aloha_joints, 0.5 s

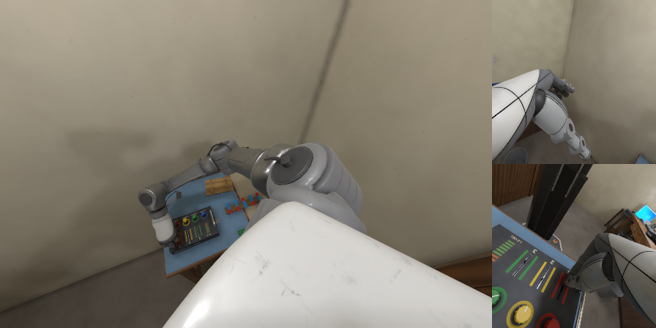R joints 47 33 -74 65 -77 75 64, 479 -107 74, 0 0 -100, -82 58 0, 0, tips 17 42 136, 18 55 135, 7 47 76, -11 44 68. L joints -21 79 95 122 -75 98 -105, 280 418 756, 50 -55 -67, -80 -60 -11, 104, tips 9 10 133, 25 -112 135, 7 -113 135, -11 -113 131. Torso joints 906. Base. Head -58 47. Camera 96 -65 822, 36 -57 -74, -84 -54 0
[-0.363, 1.378, 1.660, 2.124, -1.301, 1.713, -1.836, 1.00, 0.009, 0.010, 0.133, 0.025, -0.112, 0.135, 0.007, -0.113, 0.135, -0.011, -0.113, 0.131, 0.829, 0.585, -1.292, 1.137, -1.352, 1.310, 1.125, 0.00, 0.017, 0.042, 0.136, 0.018, 0.055, 0.135, 0.007, 0.047, 0.076, -0.011, 0.044, 0.068, 0.906, 0.000, 0.000, 0.000, -1.004, 0.828]

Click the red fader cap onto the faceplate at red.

[-0.363, 1.377, 1.660, 2.124, -1.301, 1.714, -1.836, 1.00, 0.009, 0.010, 0.133, 0.025, -0.112, 0.135, 0.007, -0.113, 0.135, -0.011, -0.113, 0.131, 0.833, 0.602, -1.290, 1.172, -1.351, 1.312, 1.146, 0.02, 0.015, 0.033, 0.134, 0.016, 0.069, 0.136, 0.007, 0.047, 0.080, -0.011, 0.044, 0.071, 0.906, 0.000, 0.000, 0.000, -1.003, 0.828]
